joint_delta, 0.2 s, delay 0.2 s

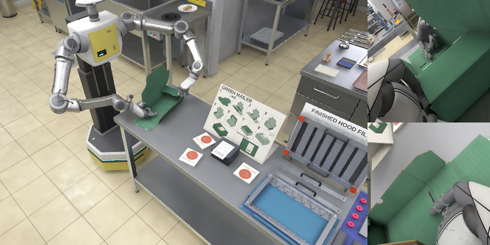R joints 39 50 -65 114 44 -27 132, 586 -27 45, -8 98 -20, 76 -7 -65, 61, tips 10 -3 133, 16 101 136, 7 47 80, -11 43 71. L joints 74 51 -99 64 -25 55 83, 669 178 46, -3 -12 -99, 3 99 -12, 0, tips 17 -35 122, 21 -54 119, 8 -49 67, -12 -47 60. Torso joints 745. Base. Camera 1724 -945 1245, -50 54 -68, 73 68 -1

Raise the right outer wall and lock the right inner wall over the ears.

R511495479478537508491504t502512502i488532486m500500500r500503504 L530526498529506486574517t498511500i497478503m499502507r501503506 T499 B500500500
